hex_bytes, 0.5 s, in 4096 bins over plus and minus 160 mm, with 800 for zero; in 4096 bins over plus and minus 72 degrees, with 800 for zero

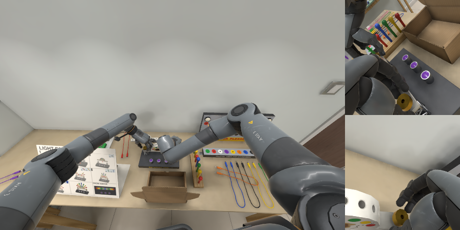R 6 669 419, 1 100 0, 52 0 86, 33, tips 17 22 123, 26 71 124, 6 71 125, -13 40 67. L -184 668 423, 1 100 -1, -97 1 24, 31, tips 17 -22 124, 26 -71 125, 6 -69 124, -13 -40 66. Base. Camera 782, 0 67 74, 100 0 0

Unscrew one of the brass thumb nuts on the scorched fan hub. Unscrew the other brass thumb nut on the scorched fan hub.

80F7FD7FF800800800F718128E07BD7F67A77E88007A47D98028067DE80980D7FF800800800F4081277D7DA7FA85E7EA8008567DF8018007E57FF8007FE
